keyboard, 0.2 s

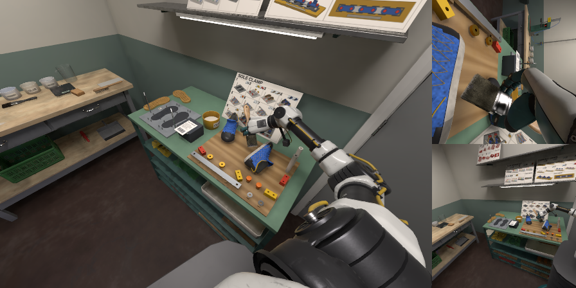R 177 540 618, -10 79 61, -99 -2 -14, 45, tips 15 15 125, 24 75 125, 7 76 125, -10 43 56, -22 42 51. Base. Head -30 45. Camera 670, 0 71 70, 100 0 0

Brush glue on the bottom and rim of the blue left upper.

> d9 r2 s8 x15
